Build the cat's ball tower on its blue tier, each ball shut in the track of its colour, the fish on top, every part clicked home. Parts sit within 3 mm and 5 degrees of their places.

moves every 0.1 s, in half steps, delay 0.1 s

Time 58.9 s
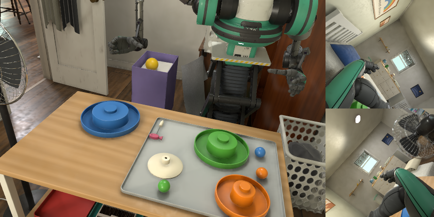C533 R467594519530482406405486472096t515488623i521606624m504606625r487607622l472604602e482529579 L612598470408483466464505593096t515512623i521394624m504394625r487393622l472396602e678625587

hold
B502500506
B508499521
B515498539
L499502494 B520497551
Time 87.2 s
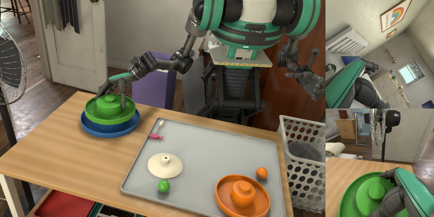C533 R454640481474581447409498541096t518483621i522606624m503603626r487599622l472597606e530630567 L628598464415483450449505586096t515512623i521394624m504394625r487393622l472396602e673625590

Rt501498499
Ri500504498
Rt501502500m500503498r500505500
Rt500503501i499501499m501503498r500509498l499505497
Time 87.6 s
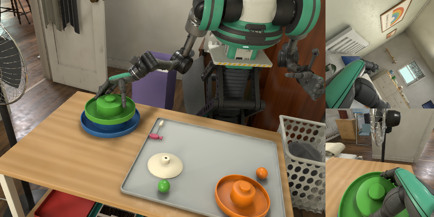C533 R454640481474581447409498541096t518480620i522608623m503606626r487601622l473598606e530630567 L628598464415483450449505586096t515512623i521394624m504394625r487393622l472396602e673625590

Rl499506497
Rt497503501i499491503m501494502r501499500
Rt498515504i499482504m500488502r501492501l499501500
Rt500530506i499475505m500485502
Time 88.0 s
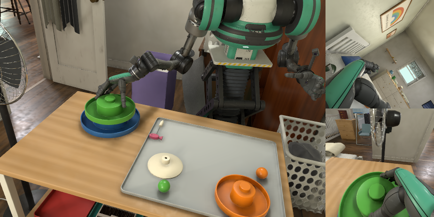C533 R454640481474581447409498541096t518482620i521604625m504605625r487607621l472603603e530630567 L628598464415483450449505586096t515512623i521394624m504394625r487393622l472396602e673625590

R503490501t500522506i499482504m500492501
R504474505501502497500t499516503i499486503m500494500r500496500l500497502
R506452504t499506501i499490503m500496500
R509432505t501501499i500494502m501499500
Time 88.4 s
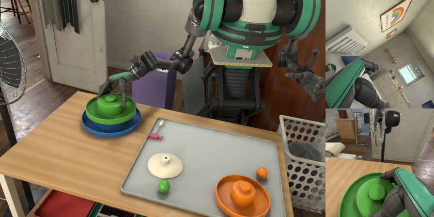C533 R455637482475581448409499542096t516486622i521603625m503601626r488599621l472599605e529630566 L628598464415483450449505586096t515512623i521394624m504394625r487393622l472396602e673625590

R516426493t501495497i500495502
R525436473t502494497i500498500m501494500r500499500
R525458462t499497500i500513495m500511497r500512498l499512493e502506442
R521478464t498498500i500518493m500515495r500516496l500512493e515506447
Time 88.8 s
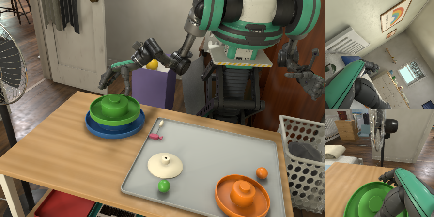C533 R459624479475581447409499542096t517481619i521595627m504598626r488598621l472597606e526630558 L628598464415482450449505586096t515512623i521394624m504394625r487393622l472396602e673625590

R513490476i500517493r500514496e511504466
R507494490i500510495e501500488
Ri500506496l500504497e499500498
Ri500504497
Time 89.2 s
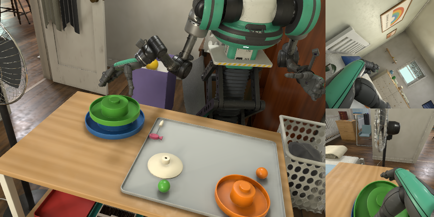C533 R461622475475582448409499542096t515480619i521609623m504613621r488614617l472608600e527631554 L628598464415483450449505586096t515512623i521394624m504394625r487393622l472396602e673625590

Ri500504497
Ri500504497
Ri500504497
R500500500t500501500i500503498m500495501r500499500
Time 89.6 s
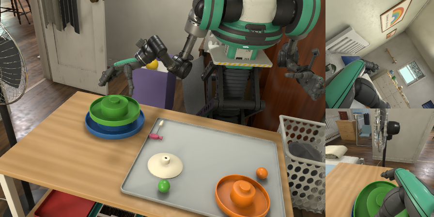C533 R461622475475581448409499542096t515480619i521610623m504614621r488614617l472610598e527631554 L628598464415483450449505586096t515512623i521394624m504394625r487393622l472396602e673625590

Rt500503501i498501499m500472499r499483503l500495503
Rt500505503i496498500m501441479r500444492l501469508
Rt500506504i495498501m502442464r502433467l505437492
Rm501464457r503450451l507438462
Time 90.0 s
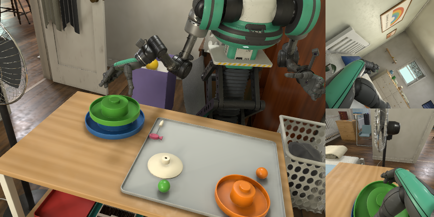C533 R461622475475581448409499542087t515483621i517605624m505566611r487573616l473588607e528631554 L628598464415483450449505586096t515512623i521394624m504394625r487393622l472396602e673625590

Rm501487474r502481460l505465455
Rl501493470
Rm500499496l500501489
Rt500501500r500500498
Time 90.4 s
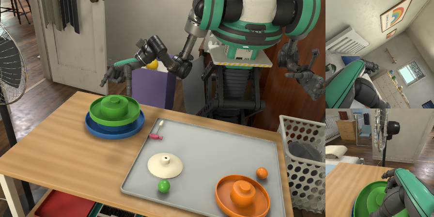C533 R461622475475581448409499542073t515487623i515606623m506544576r490540568l478539562e528631554 L628598464415483450449505586096t515512623i521394624m504394625r487393622l472396602e673625590

Rr500500498
hold
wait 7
R511504482500496500500t500506502i500494502
R524508461500490500500t500513502i500486502
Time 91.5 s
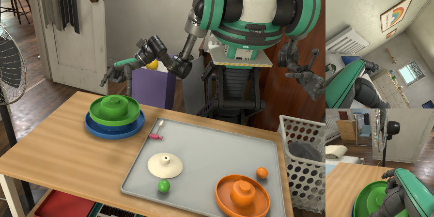C533 R461622475475581448409499542071t515488623i515606623m506544574r490540566l479539560e528631554 L628598464415483450449505586096t515512623i521394624m504394625r487393622l472396602e673625590

R538514434500484500500t500517501i500483501
R547516419498480501500i500487500
R552518408497478499500t500510500i500495500
R555520404497476499500t500505500i500495500
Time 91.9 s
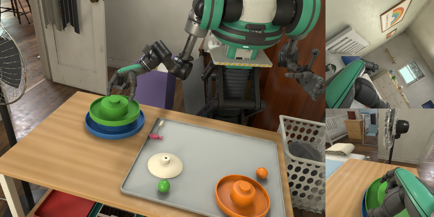C533 R469625461481581445405499532045t515506624i515587625m506544574r490540566l479539560e528631548 L628598464415483450449505586096t515512623i521394624m504394625r487393622l472396602e673625590

R559520403497476499500t500506500i500494500
R559520403497476499500t501515499i501484499m500500498r500501498l500500498
R558520401497476499500t500503500i500496500m501500500r500501500l501500500
R558520401497476499500t500497500i500504500m500500501
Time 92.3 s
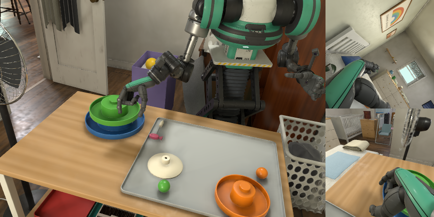C533 R481629441490581442401500516027t516517624i516576625m506544573r490540565l479539559e530629538 L628598464415483450449505586096t515512623i521394624m504394625r487393622l472396602e673625590

R558520401497476499500r500500501l500500501
R556520402497474499500
R556520402497474499500
R559522403497476497500
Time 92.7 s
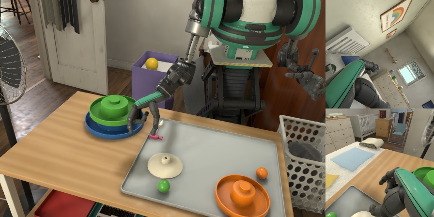C533 R492633421501580440400500499037t515511624i515583625m506544575r490540566l479539560e531626528 L628598464415483450449505586096t515512623i521394624m504394625r487393622l472396602e673625590

R559522403497476497500
R555526404497478499500
R543540416498482501500
R534552434497488499500
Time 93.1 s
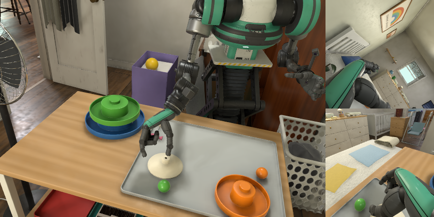C533 R504638401511579440401501483037t515511624i515583625m506544575r490540566l478539560e534621516 L628598464415483450449505586096t515512623i521394624m504394625r487393622l472396602e673625590

R520552458497492499500
R511542475
R502526490500500500500
hold
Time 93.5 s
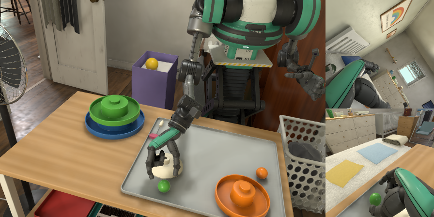C533 R508648393514579440402501479037t515511624i515583625m506544575r490540566l478539560e535618512 L628598464415483450449505586096t515512623i521394624m504394625r487393622l472396602e673625590

hold
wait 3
R499498503
hold
hold
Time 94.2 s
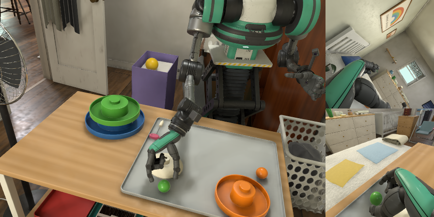C533 R507648393514579440402501479037t515511624i515583625m506544575r490540566l478539560e535619512 L628598464415483450449505586096t515512623i521394624m504394625r487393622l472396602e673625590

hold
R501506497
R503514497
R505520496
R503524497t500504500i500497500
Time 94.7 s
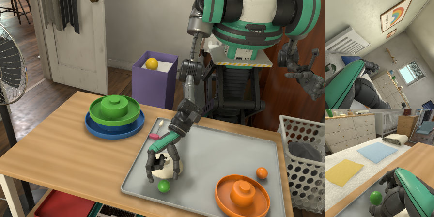C533 R508650392514579440402501479037t515511624i515583625m506544575r490540566l478539560e535618512 L628598464415483450449505586096t515512623i521394624m504394625r487393622l472396602e673625590

R503526497t500506500i500494500
R501526497
R502516499t500504500i500495500
Rt500503500i500495500
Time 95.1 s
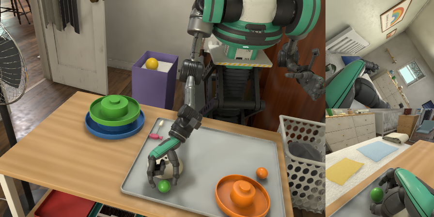C533 R508655392514579440402501479029t515516624i515578625m506544575r490540566l478539560e536618511 L628598464415483450449505586096t515512623i521394624m504394625r487393622l472396602e673625590

Rt500503500
R500500500t500504500i500496500
Rt500504500i500496500
Rt499504500i499496500
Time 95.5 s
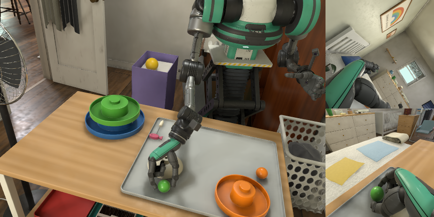C533 R508655392514579440402501479023t515520624i516573625m506544574r490540566l478539560e536618511 L628598464415483450449505586096t515512623i521394624m504394625r487393622l472396602e673625590

Rt499504500i499496500
Rt500501500i500499500
Rt501505499i501494499m500500498r500500498l501500499
Rt501509498i501490498m500500497r500500497l501500497
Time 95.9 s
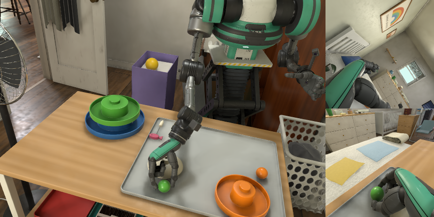C533 R508655392514579440402501479020t515522625i515572626m506543574r490540566l478539560e536618511 L628598464415483450449505586096t515512623i521394624m504394625r487393622l472396602e673625590

Rm500500497r500500497
Rt501511498i501489498m500500497r500500497l501500497
Rm500500497r500500497
R499488503t500509498i501491498m500500497r500500497l500500498
R498466505t500508498i501493498m500500497r500500497l500500498
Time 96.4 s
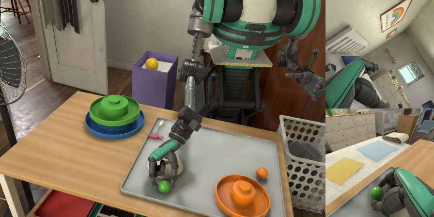C533 R508655392514579440402501479018t515523624i515570625m506544569r490540562l479539556e536618512 L628598464415483450449505586096t515512623i521394624m504394625r487393622l472396602e673625590

R490454527500508500500t501507499i501493499m500500497l500500498e491512519
R480460562502516499500i501494499m500500497r500501498l500501498
R470472593504524498500t501506499m500501498
R465476606504528500500i500495499m500501500r500502499
